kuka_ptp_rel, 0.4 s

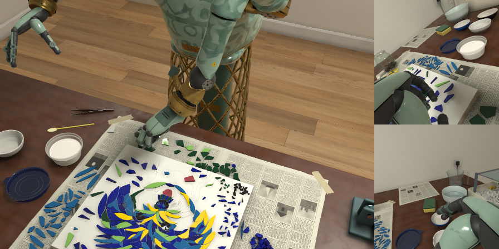R joints 170 19 -32 134 -55 30 82, 407 -275 232, 48 57 -66, 74 -67 -3, 81, tips 13 -10 103, 18 89 104, 3 90 105. L joints 128 -6 14 112 -33 23 29, 404 14 71, -11 -26 -96, -92 38 0, 14, tips 15 -21 90, 15 -58 92, 6 -37 62. Torso joints 624. Camera 954 335 725, -67 -28 -69, -39 92 0

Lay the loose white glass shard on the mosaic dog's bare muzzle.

R: PTP_REL {A1 -0.20, A2 -0.22, A3 -0.69, A4 -0.35, A5 -1.47, A6 0.45, A7 1.33}
L: PTP_REL {A1 -3.46, A2 4.07, A3 8.00, A4 -6.35, A5 -14.50, A6 -10.08, A7 -3.80}
